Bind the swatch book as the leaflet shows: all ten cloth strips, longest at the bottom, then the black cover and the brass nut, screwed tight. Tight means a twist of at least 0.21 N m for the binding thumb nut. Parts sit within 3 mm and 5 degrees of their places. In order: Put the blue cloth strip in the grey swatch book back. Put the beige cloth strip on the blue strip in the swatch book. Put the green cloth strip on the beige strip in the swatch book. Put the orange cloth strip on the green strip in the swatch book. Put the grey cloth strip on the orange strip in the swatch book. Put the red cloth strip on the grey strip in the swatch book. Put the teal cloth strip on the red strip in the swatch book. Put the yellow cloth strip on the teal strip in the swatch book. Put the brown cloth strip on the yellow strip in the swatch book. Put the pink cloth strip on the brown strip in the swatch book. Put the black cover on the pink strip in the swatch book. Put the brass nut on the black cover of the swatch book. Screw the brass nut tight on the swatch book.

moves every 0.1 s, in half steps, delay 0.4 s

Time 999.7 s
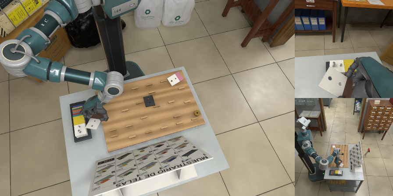C565 R446709322505593462402511514028t516518607i516577608m506545563r490543556l478541551e394636352

R463534501514472507500
R481522502506484504500
hold
hold
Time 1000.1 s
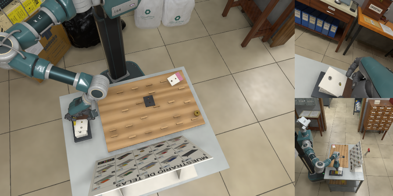C565 R431713323502599485401500483028t516518607i516577608m506545563r490543556l478541551e383636359

hold
R501506502
R501512502
R501508502
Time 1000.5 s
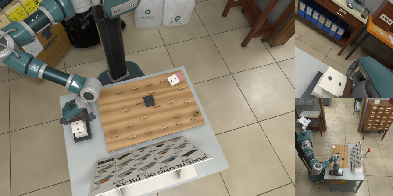C565 R427717323502599489404499473028t516518607i516577608m506545563r490543556l478541551e381637361

hold
R501498502
hold
R501500502
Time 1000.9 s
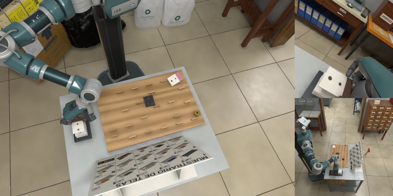C565 R427719322502599489404499473028t516518607i516577608m506545563r490543556l478541551e382638360

hold
R501502502
R501504502
R501504502
R501504502
R502504504
hold
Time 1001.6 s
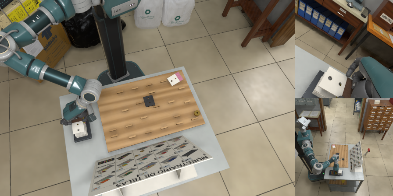C565 R427719322502599489404499474028t516518607i516577608m506545563r490543556l478541551e382638360

hold
hold
R499502503
R499506503
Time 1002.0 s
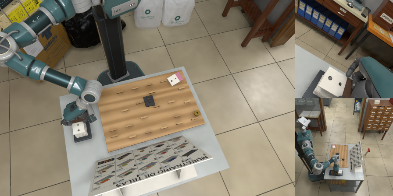C565 R427720322502599489404499474028t516518607i516577608m506545563r490543556l478541551e383638360

R499508503
R501506502
R501504502
R501504502
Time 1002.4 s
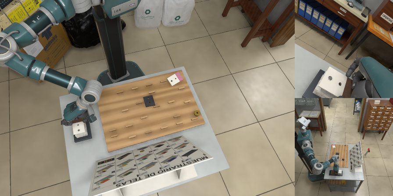C565 R427721322502599489404499474028t516518607i516577608m506545563r490543556l478541551e383638360

R501504502
R501506502t499510497
R500512504
R500518504
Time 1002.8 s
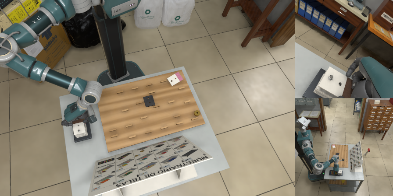C565 R427723322502599489404499473028t516518607i516577608m506545563r490543556l478541551e383639359

R501512502
hold
hold
hold
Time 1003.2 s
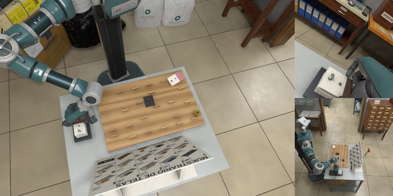C565 R427725322502599489404499474028t516518607i516577608m506545563r490543556l478541551e384640359

Rt500505499i501494498
Rt501500500i500499500
R502494504t500499500i500501500
R502486504t499498500i499502501
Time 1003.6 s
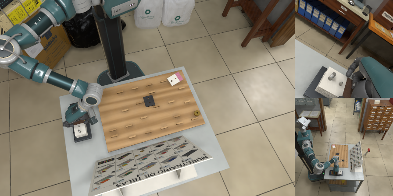C565 R427726322502599489404499474028t516518607i516577608m506545563r490543556l478541551e384640358

R499462503t499497502i499503503
R502440505496504500500t499495504i499503504m500499505r500498504l500499502
R523428518484514498500m500498507l500498505
R547430531472520497500m500498507r500498507l500499504
R572454547467526491500m500500506r500500504e545488469
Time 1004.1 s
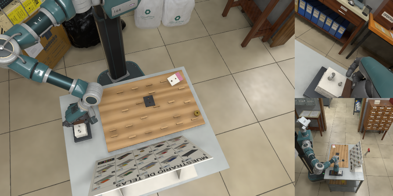C565 R427724322502599489404499473030t516517607i516579609m506545563r490543556l478541551e383639359

R589480556468530484500m500501504r500500504l501500502e570490455
R595494560480530480500m500501503
R597498559493530479500r500500502l500500502e582494458
R596500557505528478500r500500502l500500502e581486466
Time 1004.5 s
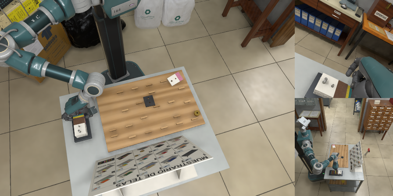C565 R434709326502597475401498485035t515512611i515581612m506542570r490541562l478540556e387636357

R595500556513528476500e572492474
R595500556516528477500r500499501
R595502556519528478500l501499501
R595502556521528479500
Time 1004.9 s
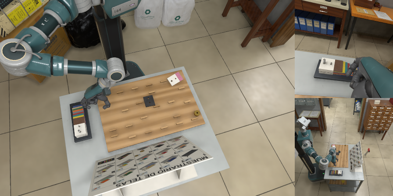C565 R455708338507592463401511507035t515512611i515581612m506543574r490541565l478540558e405634347

R595502556522528481500
R598500557522528481500e562514492
R598502557523528483500e564514495
R597500555524528485500e565518499
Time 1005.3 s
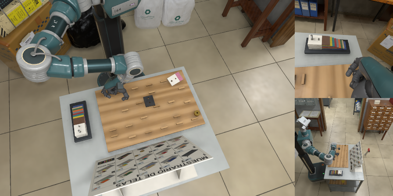C565 R475708350515595471408524530035t515512611i515581612m506543574r490540566l479539560e420636343

R597500555524528485500
R595502556525528487500
R595502556525528491500
R599502554528528498500
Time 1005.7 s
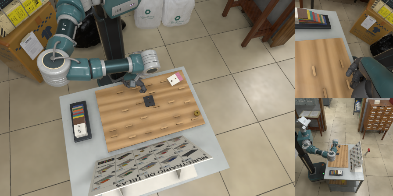C565 R496708362521596483420527553035t515512611i515581612m506543574r490540566l479539560e435640342

R599504554530530508500
R596512551531530521500
R589526546531528530500
R571552536527526536500
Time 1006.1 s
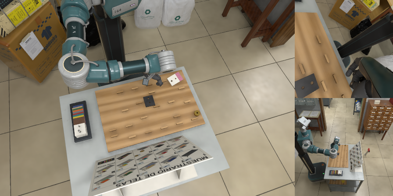C565 R517707374525597496435520573035t515512611i515581612m506543574r490540566l479539560e450646344

R549572526521524537500
R527574516512518526500
R510560508506510513500
R501534502502504504500
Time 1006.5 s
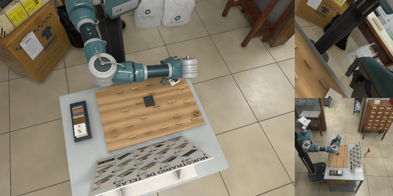C565 R537712385507599515452490587035t515512611i515581612m506543574r490540566l479539560e473655354

R498512501
hold
hold
hold
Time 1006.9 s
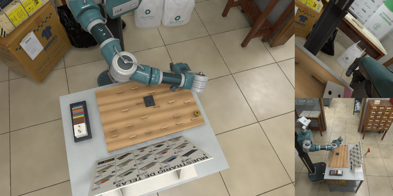C565 R541726388492597525465474590035t515512611i515581612m506543574r490540566l479539560e481664361

hold
R500512500501500497500
R499526498
R500530500
R501526502
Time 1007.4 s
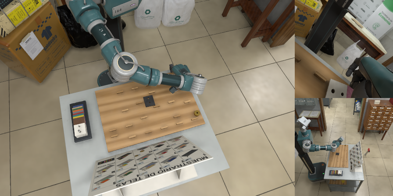C565 R541726388493597524465475590035t515512611i515581612m506543574r490540566l479539560e481664361

R499516503
hold
hold
R501502502502500499500
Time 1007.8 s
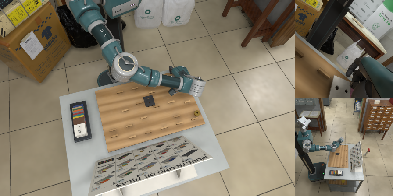C565 R541732387494597525464475590035t515512611i515581612m506543574r490540566l479539560e482667363

hold
hold
R501506502t499502496i501497496
R501510502t500504495i501495495
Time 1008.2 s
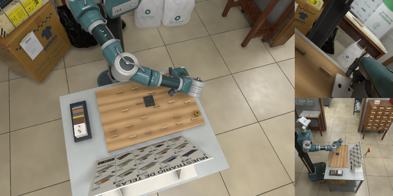C565 R541733387494597524464475590035t516513611i515581612m506543574r490540566l479539560e481667363

Rt500504497
Rt500505499i501496499
Rt498501500i500498500
Rt498504499i500495499m500500498r500501498l500501498
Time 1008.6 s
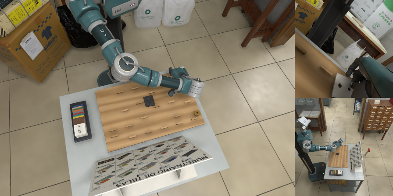C565 R541733387495597525465475590032t517514609i516579610m506543574r490540566l479539560e482668363

R500494504t499506499i501493498m500500497r500500497l500500497
R500486504m500500497r500500497
R500478504500500500500t499506498i501493498m500500497r500500497l501500497
R499472503m500500497r500500497
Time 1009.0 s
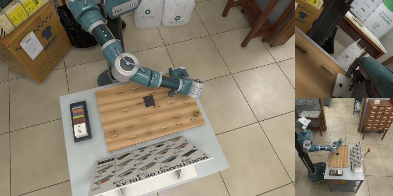C565 R541734387495597525465475590029t518516607i516577608m506543574r490540566l479539560e482668363

R500470500m500500497r500500497l501501498
R501472502m500500497r500500497l500500498
R499484503
R499494503m500500497r500501497l500500498
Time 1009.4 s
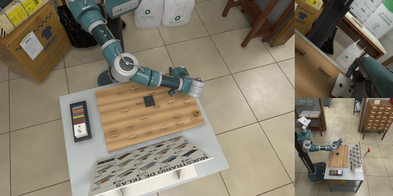C565 R541731387495597525465475590028t517517607i516577608m506544570r490540562l479539556e481666362

hold
hold
Rm500501498r499501499l500501499
hold
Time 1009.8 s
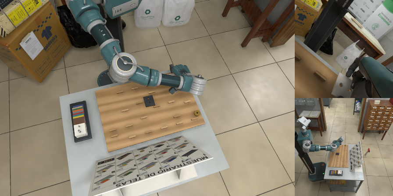C565 R541726387495597525465475590028t517518607i516577608m506544566r490540559l479539553e480664361

hold
R498500501r500501499l500501499
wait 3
R499472503t499508498i501489497r500501500
R496444502498496495500t499510497i502488496
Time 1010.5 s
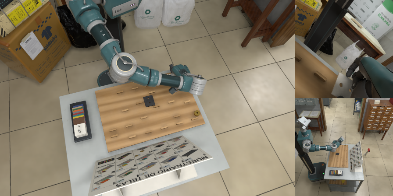C565 R541726387495597525465475590028t517518607i516577608m506545563r490542556l478541551e480664361

R481428493489490481500
R464428483483484468500i502487496
R440446470479478463500
R423472460475474463500
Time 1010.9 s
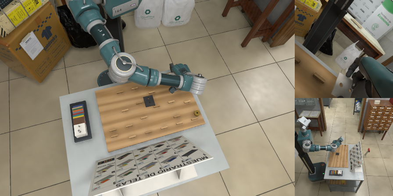C565 R541718387498597523462478590028t517518607i516577608m506545563r490543556l478542551e478661358

R415488453472474471500
R412494450470472483500
R413496449473472494500e425464484
R413498449476472504500
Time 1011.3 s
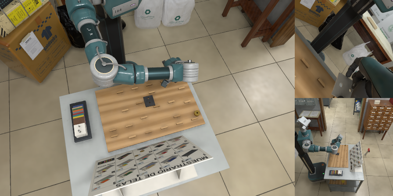C565 R530709380519598509447502585028t517518607i516577608m506545563r490543556l478542551e459651347

R413498447478474510500
R413500447480474514500
R412500446481474515500
R413498447481472515500
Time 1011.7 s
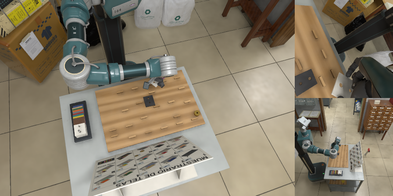C565 R508708366526596493429524567028t517518607i516577608m506545563r490543556l478542551e441643343

R413498447481472515500
R412498446480474518500
R412498446482474519500
R413498447482472519500e444482512
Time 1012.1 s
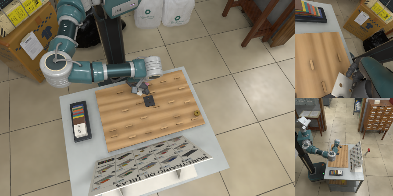C565 R491708355521597485417526550028t517518607i516577608m506545563r490543556l478542551e428639343

R413500447483472521500e451468513
R412498446486474522500e450468516
R414498445490474522500
R414500445496472521500
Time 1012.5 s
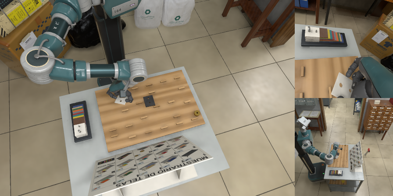C565 R471708343514596475406520527028t517518607i516577608m506545563r490543556l478542551e414636345

R410504442510472522500
R411506439524472520500
R415514442533472516500
R421524448534474511500
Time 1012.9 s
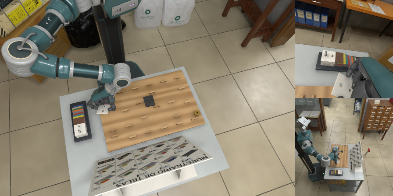C565 R452708330506595471400508506028t517518607i516577608m506545563r490543556l478542551e402632349

R443534462525480506500
R469540479512486503500
R488526492504492500500
hold
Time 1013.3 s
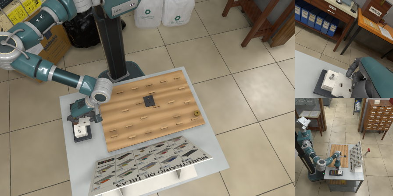C565 R433712319500600492401499485028t517518607i516577608m506545563r490543556l478542551e390633355

hold
hold
hold
hold
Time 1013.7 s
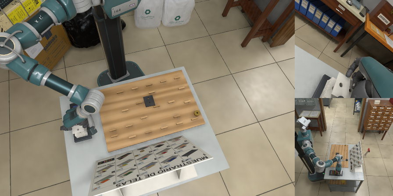C565 R429718316500600499403500478028t517518607i516577608m506545563r490543556l478542551e388634356

R503498501
hold
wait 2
R502502504
R502504505
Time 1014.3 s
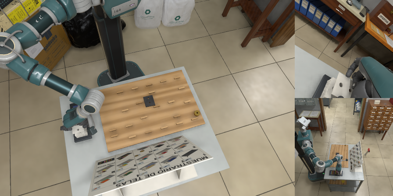C565 R429718315500600498403499478028t517518607i516577608m506545563r490543556l478542551e389634356

hold
hold
hold
R499500503
R499502503
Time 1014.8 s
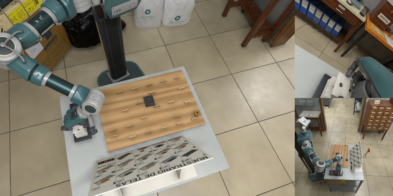C565 R429718316500600498403499478028t517518607i516577608m506545563r490543556l478542551e389635355

R499504503
R501504502
R501504502
R501504502t501511497
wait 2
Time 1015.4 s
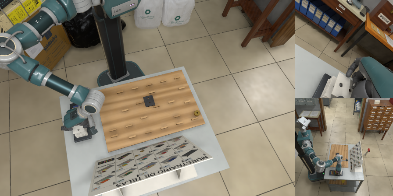C565 R429719316500600498403499478028t517518607i516577608m506545563r490543556l478542551e389635355

hold
R501502502503500501500
R501506502504500500500
R501506502
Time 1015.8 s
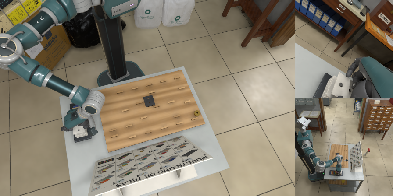C565 R429720316500600498403499478028t518518607i516577608m506545563r490543556l478542551e389635355

R500506504
R500506504
R501504502
R501504502
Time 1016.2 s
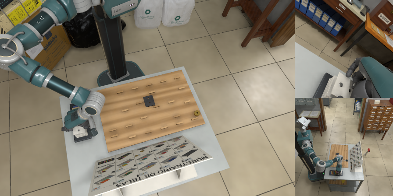C565 R429721316500600501403500478028t518518607i516577608m506545563r490543556l478542551e390635355

R501504502
R501508502
R501512502
hold
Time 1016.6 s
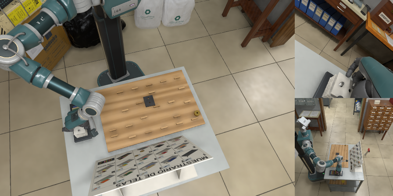C565 R429723316500600501403500478028t518518607i516577608m506545563r490543556l478542551e390636354

R502502504
hold
Rt499511497
Rt499508498i501491498
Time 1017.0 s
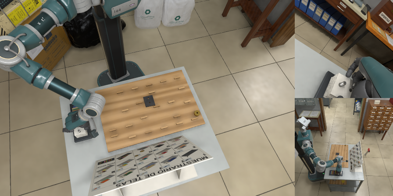C565 R429725316500600501402500478028t518518607i516577608m506545563r490543556l478542551e391637354

R502498504t500503499i501497499
R502496504t501499500i500501500
Rt500498501i500501500
Ri499502501
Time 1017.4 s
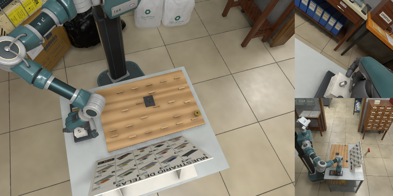C565 R429725316500600501403500478028t518518607i516577608m506545563r490543556l478542551e391637354

Rt499497502i499503502
Rt499496504i499503504m500499505r500499502l500499504
Rt498496503m500498507r500498506l500499503
R501498502m500499507r500499504l501498505
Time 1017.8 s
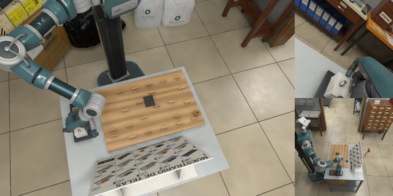C565 R429724316500600501403500478030t518517608i516578608m506545563r490543556l478542551e391637354

R501494502m500500506l500500503
R501486502r500500502l500500503
R499464503498506501500m500501503l500500503
R502444505494514501500r500500502l500500502
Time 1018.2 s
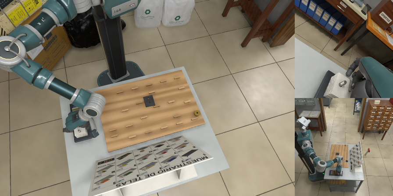C565 R429724316500600501402500478035t516512611i515581612m506543569r490541560l478540554e391637354

R517440514486528498500r500500502
R531448521479542496500r500500502l501500501
R544464524478548495500
R550480528476548491500r500499501e532492483
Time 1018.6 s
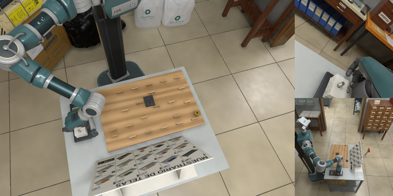C565 R429717316500600498402499483036t515512611i515581612m506544574r490541563l478540558e389635355

R551490530476548487500r500499501l500499500
R549492531477550482500r500499501
R549494531482550480500
R551496530485548476500
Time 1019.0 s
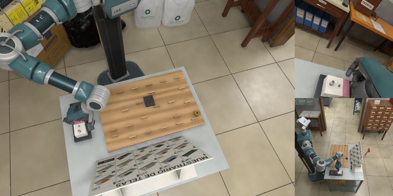C565 R437710319500599485401502512036t515512611i515581612m506544574r490541565l479540559e394633353

R552498527488548474500
R551498530495548474500
R553498529500550471500
R552498527503550472500
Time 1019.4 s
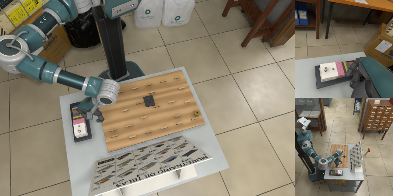C565 R448708325504595469413519546036t515512611i515581612m506544574r490540566l478539559e398633351

R552500527506548473500e502500499
R554500528507548473500
R554500528509548472500
R552502527509548472500
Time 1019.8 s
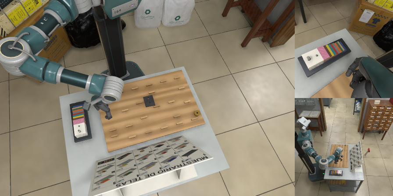C565 R459707330509593463442535573036t515512611i515581612m506544574r490540566l478539559e399635350

R552500527509548472500
R554500526510548474500
R554500528511548475500
R554500528513550475500
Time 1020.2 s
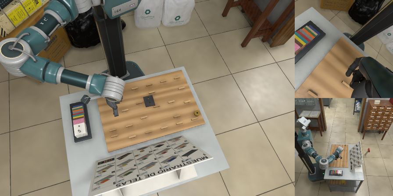C565 R471707336514593465479538590036t515512611i515581612m506544574r490540566l478539559e398636350

R552502527515550476500
R552502527518548481500
R554504526522548486500e511506495
R555504524524550489500
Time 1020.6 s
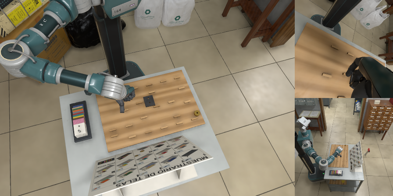C565 R483707341518593466521530593036t515512611i515581612m506544574r490540566l478539559e397639351

R554508522524550494500
R550514523525548497500
R547524522523550503500
R541536519522552505500
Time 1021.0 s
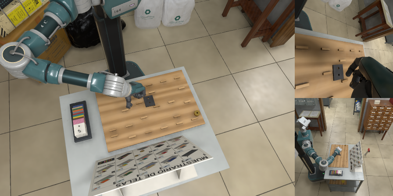C565 R496708347517596476561509579036t515512611i515581612m506544574r490540566l478539559e399640350

R535548515519550507500
R525556511516548510500
R515558509510536508500e529506491
R507554506506524504500
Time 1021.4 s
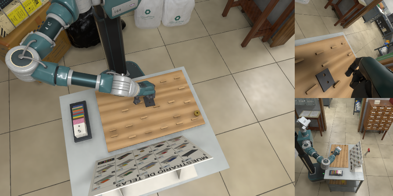C565 R505712351510599487583499555036t515512611i515581612m506544574r490540566l478539559e406642347

R502532504
R499512503500504500500
hold
hold
